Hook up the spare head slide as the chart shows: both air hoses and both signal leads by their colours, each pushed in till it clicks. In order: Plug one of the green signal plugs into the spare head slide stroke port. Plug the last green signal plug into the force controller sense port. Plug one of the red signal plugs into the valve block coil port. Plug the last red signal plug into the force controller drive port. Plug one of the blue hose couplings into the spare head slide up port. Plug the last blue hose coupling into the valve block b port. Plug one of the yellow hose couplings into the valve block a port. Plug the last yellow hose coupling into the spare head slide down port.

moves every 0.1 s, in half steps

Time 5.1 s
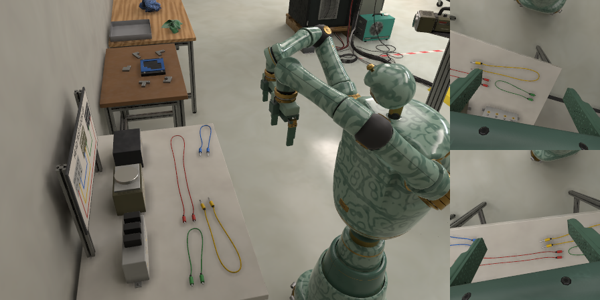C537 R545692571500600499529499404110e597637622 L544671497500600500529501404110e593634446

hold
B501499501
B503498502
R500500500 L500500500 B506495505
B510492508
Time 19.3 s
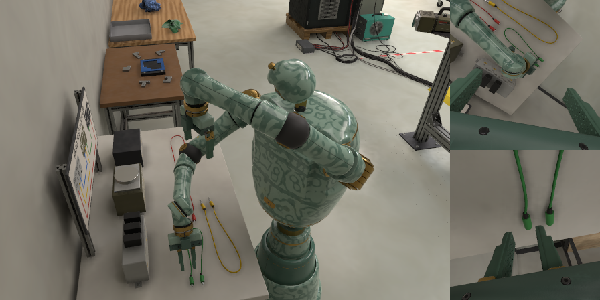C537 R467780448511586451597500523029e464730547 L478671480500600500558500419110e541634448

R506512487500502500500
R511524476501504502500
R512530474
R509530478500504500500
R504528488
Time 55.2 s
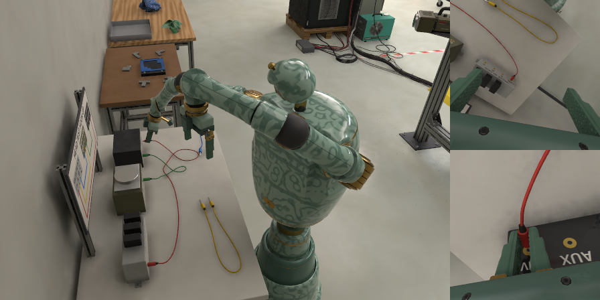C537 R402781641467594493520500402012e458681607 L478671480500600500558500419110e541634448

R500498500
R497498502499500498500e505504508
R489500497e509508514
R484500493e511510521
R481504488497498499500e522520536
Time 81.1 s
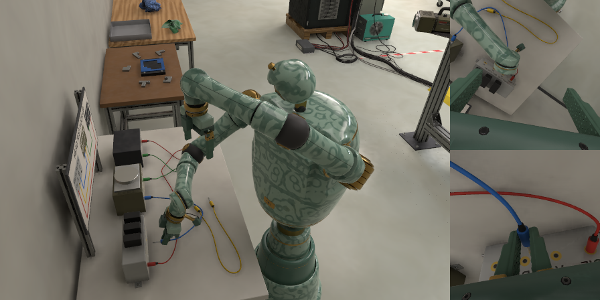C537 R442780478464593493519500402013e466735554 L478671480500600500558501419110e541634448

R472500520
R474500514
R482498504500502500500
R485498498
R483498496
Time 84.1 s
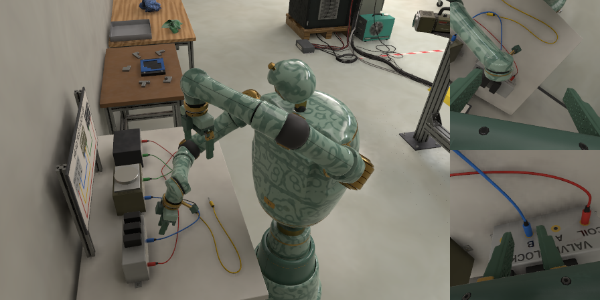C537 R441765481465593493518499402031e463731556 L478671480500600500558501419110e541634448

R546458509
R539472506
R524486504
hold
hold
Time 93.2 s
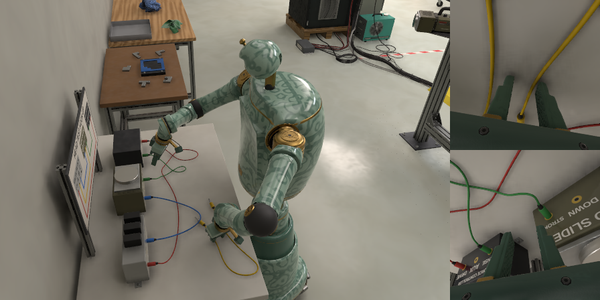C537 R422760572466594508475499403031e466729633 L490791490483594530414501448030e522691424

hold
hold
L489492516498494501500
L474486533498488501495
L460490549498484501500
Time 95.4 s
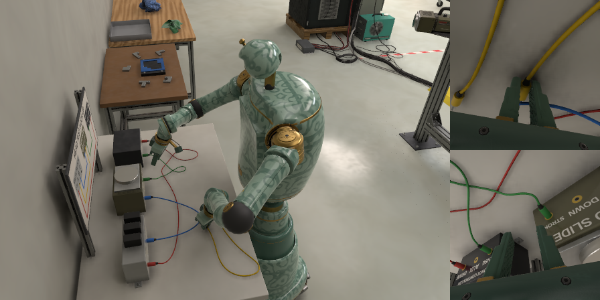C537 R422760572466594508475499403031e466729633 L478790504476594525427500431013e507699433

L525478442500472500500
L509472443500466500500
L494470445500462500500
L481470448497460499500
L476472451497462499500
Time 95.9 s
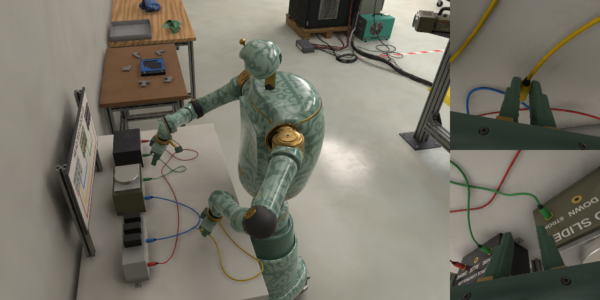C537 R422760572466594508475499403031e466729633 L478783489470594515454500411013e522695425

L469476454500462500500
L460478452500462500500
L452480454500462500500
L445482457498462501500
L437490467498462501500
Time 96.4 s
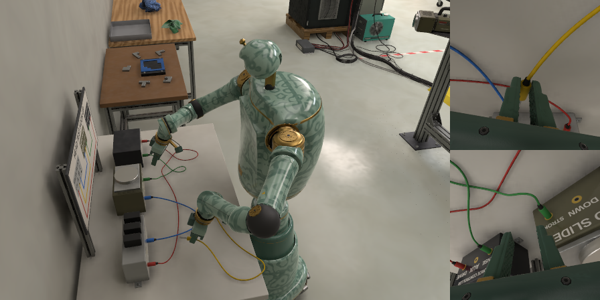C537 R422760572465593508475499403031e466729633 L465777477466594504488500401013e524692424

L429498476498462501500e452496518
L424506481498464501500
L425510486500470500500
L437512490500478500500
L454510494498484501500
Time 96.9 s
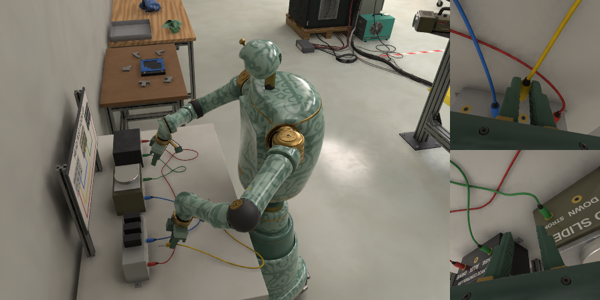C537 R422760572466594508475499403031e466729633 L446780473467594494516500401013e511693430

L476506496
hold
L501500502501500502500
hold
hold
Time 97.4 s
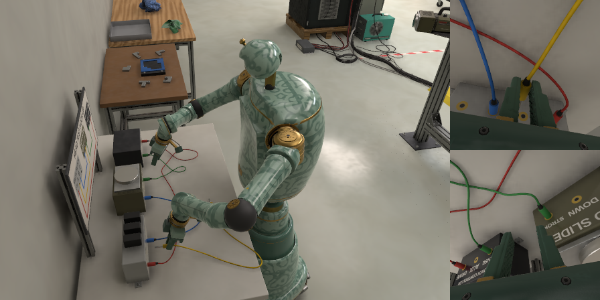C537 R422760572465594508475499403031e466729633 L445780473466594493518500402013e509694432

L485498483501498497500
L474498469501498494500
L472498475
L481498488
L486498497
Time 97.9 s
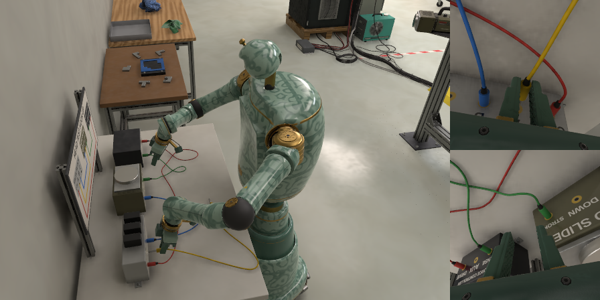C537 R422760572466594508475499403031e466729633 L439780468469595494519500402013e508694432

L483498496
L476498496
L471500495
L468498494
L470498493
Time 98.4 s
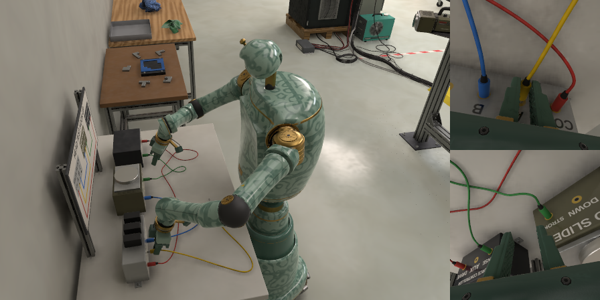C537 R422760572465593508475499403031e466729633 L433780467470595494519500402013e504694435

L470498493
L469498491
L474498493
L485498495
L496498498
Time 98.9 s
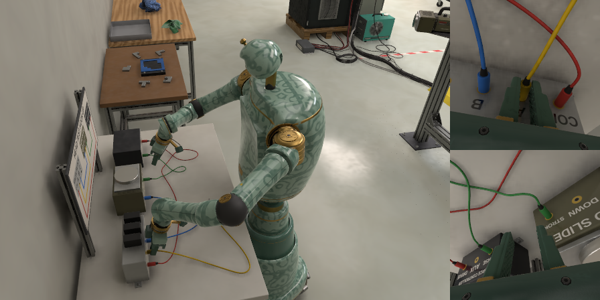C537 R423760572465593508475499403031e466729633 L431780467470595494519500402013e502695436

L504496500
L507496500
hold
L506496501
hold
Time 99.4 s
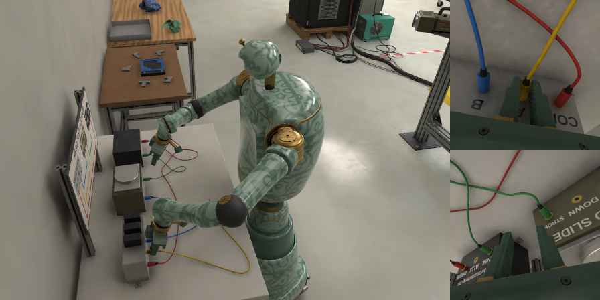C537 R422760572466594508475499403031e466729633 L431781467469595494519500402013e503695436

R503496505 L506496501500500500519
R505490523
R505480546 L508494502
R506464567 L512482504498502501500
R507450578 L520470509498508501500
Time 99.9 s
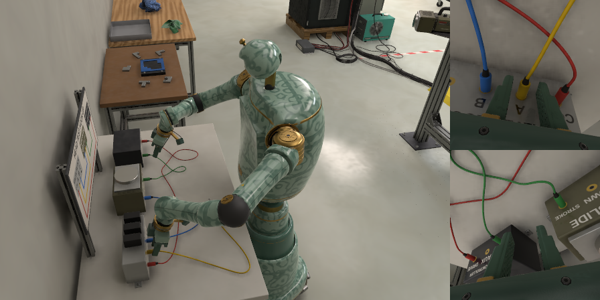C537 R423755583465593508475499403031e467726642 L433778467468595494518499402032e504694435

R509442582 L528470518501520502500
R510440584e514456571 L534478528501530502500
R508446577e518460562 L540484537500536500500
R505454572e521462556 L541486543500538500500
R503468562502500499500e523472547 L544490548502536499500
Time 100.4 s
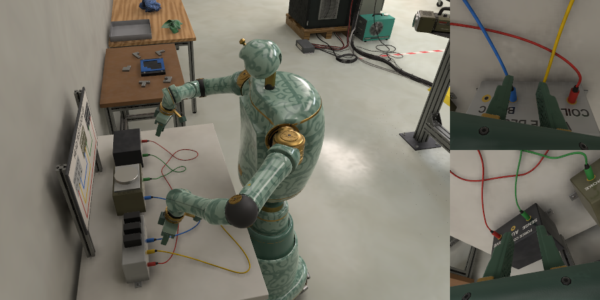C537 R425741604465593508475499403031e471715660 L443773476467594504488500401032e510690431

R505480549e521482537 L548492550503536501500
R504492528e513492520 L550494556501536502500
L553496561500536500500
L555500565500536500500
R500498500 L557502568502538499500
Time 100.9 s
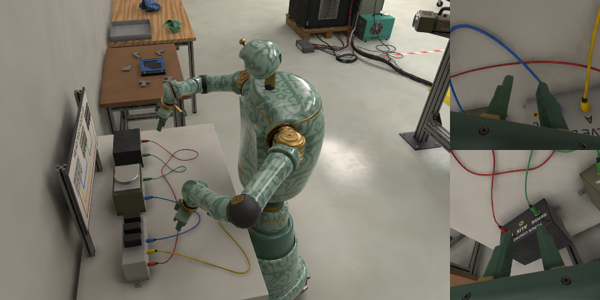C537 R425740608465593509475500403031e474713665 L456772492469594515456499410032e511689430

L558504570502538499500
L559508572500536500500
L560510573500536500500
L557512573502536499500
L556514571502536499500
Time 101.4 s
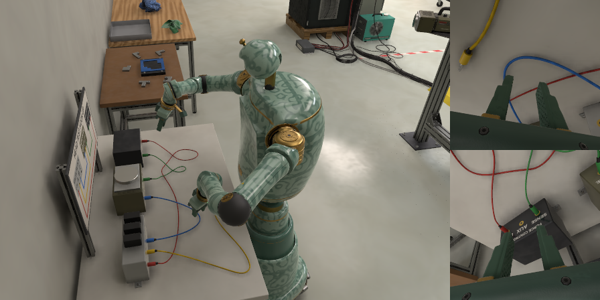C537 R425740608465593509475500403031e474713665 L472775511476594524428500430032e505692434

L555516569502536499500
L550518565500536500500
L545520561500536500500
L539520551500532500500
L529516539502524499500
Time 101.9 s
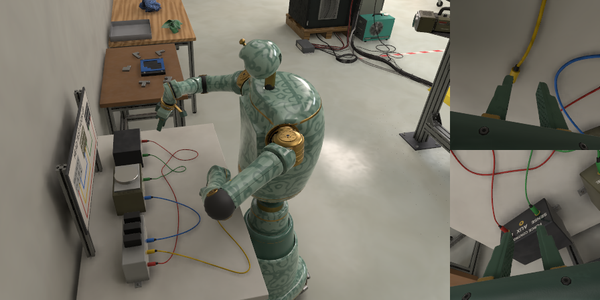C537 R425740609466593509475500403031e474713665 L484780527485594530410500456032e494697444

L516510521502514499500
L506502506
hold
hold
L497514511500504500500
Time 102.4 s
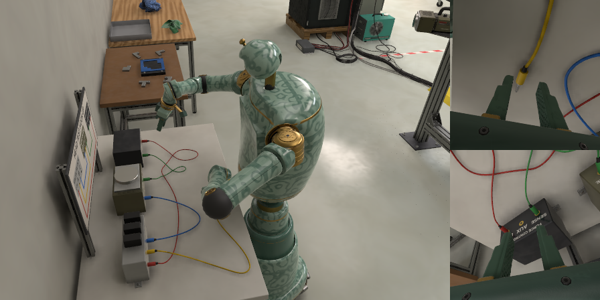C537 R425740608465593509475500403031e474713665 L485781529487594531408500460032e493698446

L493528523500508500500
L494532525500508500500
L496530519498506501500
L497530511
L499528503
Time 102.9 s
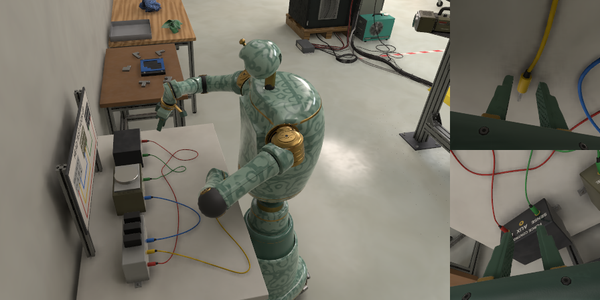C537 R425740608465593509475500403031e474713665 L484790534488594531406500465032e489703453

L500518500
L500506500
hold
L503498501500500500468
hold
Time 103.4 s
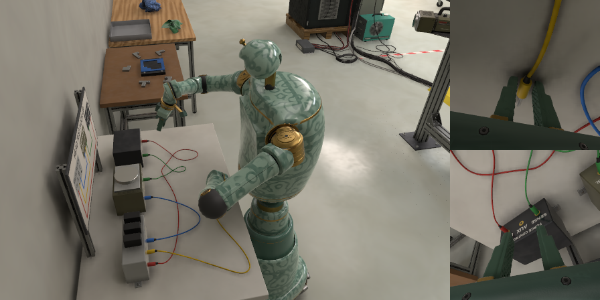C537 R425740608465593509475500403031e474713665 L484791534488594531406500465014e489705453

L500500500
hold
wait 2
L492486503500492500500
L481472507500482500500
L470470512500472500500
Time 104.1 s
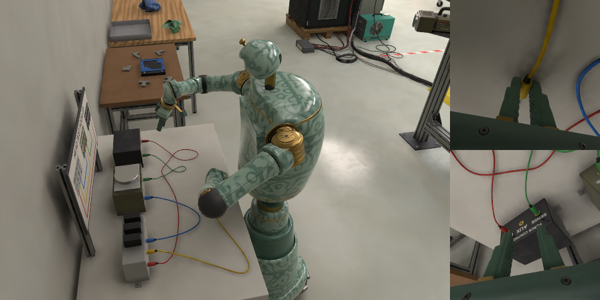C537 R425740608465593509475500403031e474713665 L482788535486594531409500459014e489704453

L463474516501466502500
L458478519501464502500
L456480520500464500500
L453484520500464500500
L450484522501464502500
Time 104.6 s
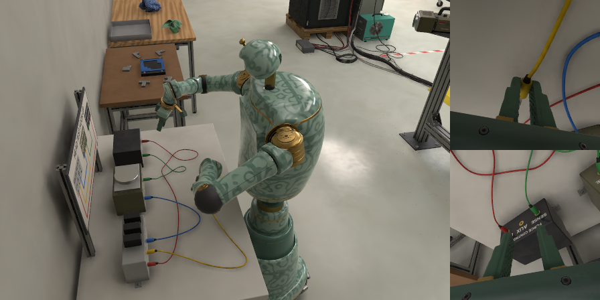C537 R425740608465593509475500403031e474713665 L471783540477594525427500432014e485704458

L447486521501464502500
L446488522498464501500
L447490524498466501500
L445490525500464500500
L444492523501464502500
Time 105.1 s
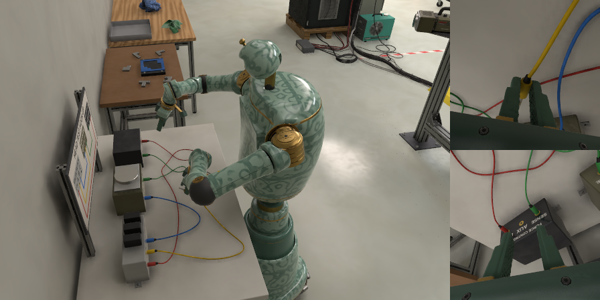C537 R425740609465593509475500403031e474713665 L456780546470594516454500411014e481705469

L443494522501464502500
L441496523499464503500
L443498522498464501500
L442498520500464500500e486494553
L441500518501464502500e487492555
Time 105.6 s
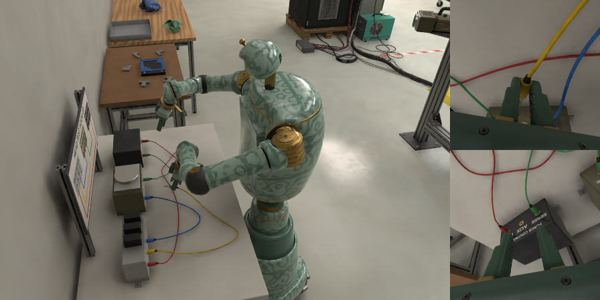C537 R425740609465593509475500403031e474713665 L441779552467594505486500401014e477706482

L441500518499464503500
L442502517499466503500
L449502513501470502500
L459502509501474502500e495492545
L477502505501484502500
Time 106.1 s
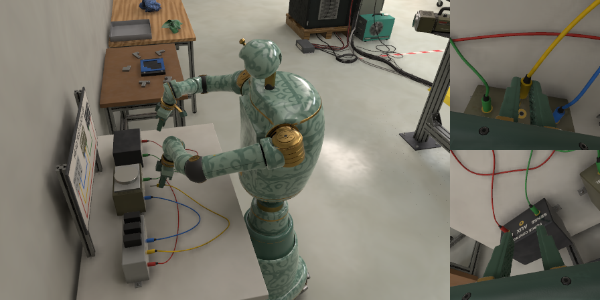C537 R425740608465593509475500403031e474713665 L427780556466594495516500401014e475706497

hold
hold
hold
L493500488498500501500
L484500479
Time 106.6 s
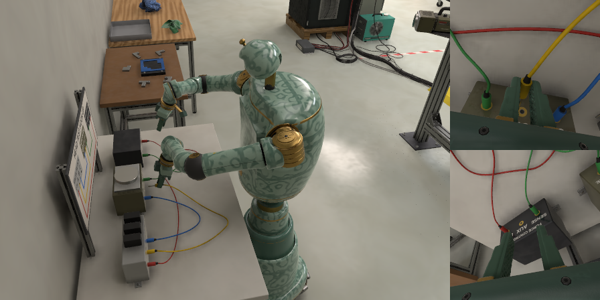C537 R425740609465593509475500403031e474713665 L425780556466594494519500402014e475705498

L484500482
L485498491
L486498497
L483498499
L476500496
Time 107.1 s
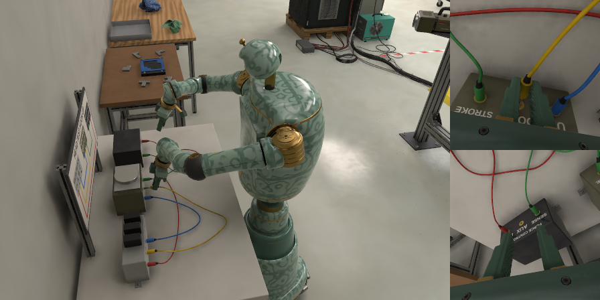C537 R425740609465593509475500403031e474713665 L421780553466594493519500402014e475705498

L470498493498500501500
L468498494
L468498494
L468498494
L470498493
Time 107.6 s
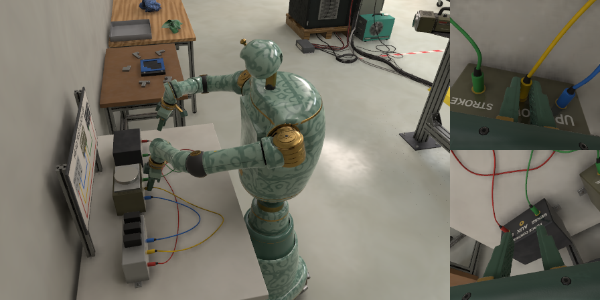C537 R426739609465593509475500403031e474713665 L415780552467594493519499402014e476706502

hold
hold
L492498498
L502498499
L503498501
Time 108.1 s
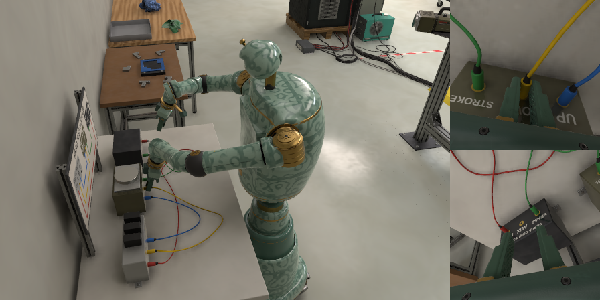C537 R425740609466593509475500403031e474713665 L414780552467594493519499402014e475705502

L503498501
hold
hold
L503498501500500500518
hold
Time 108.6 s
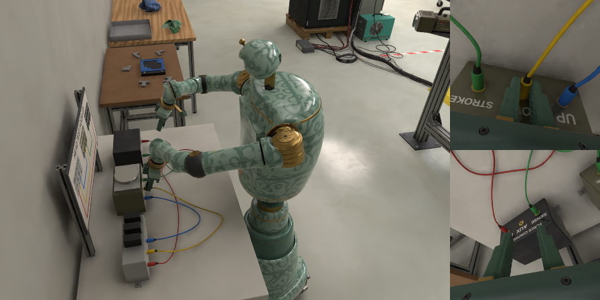C537 R425740608466593509475500403031e474713665 L414780552466594493519499402018e475705502

hold
hold
L502496499
L514478503
L529458505
